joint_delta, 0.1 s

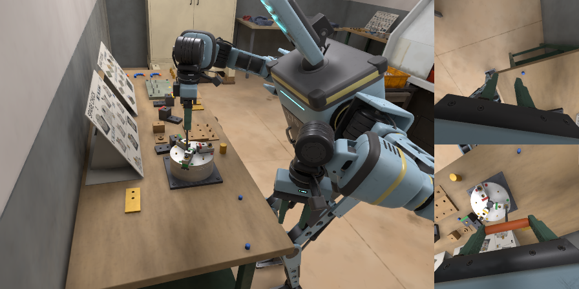R joints 134 0 -83 62 100 -103 -105, 547 31 253, 0 0 -100, 20 98 0, 89. L joints 133 85 -87 120 -80 104 -83, 383 428 182, -1 0 -100, 87 -49 0, 36. Torso joints 382. Base. Camera 714 813 661, -28 -80 -53, -96 28 8

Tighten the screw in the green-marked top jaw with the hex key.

R500497506496496493209490 L501500501500500501500500
